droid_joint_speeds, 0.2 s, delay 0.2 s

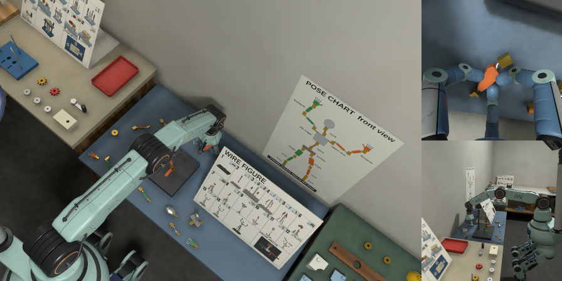R joints 7 68 45 1 57 -78, 641 -91 663, 0 -1 -100, 34 94 0, 16, tips 0 -20 133, 11 9 130, -11 8 130. Torso joints 186. Base. Camera -33 -398 2192, 41 18 -89, 57 -82 9

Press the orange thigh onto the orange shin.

[0.00, -0.12, 0.08, 0.00, 0.04, 0.00, 0.99, 0.000, 0.000, 0.000, 0.005, 0.004, 0.005, -0.005, -0.002, 0.000, 0.000, 0.000, 0.000, 0.00]
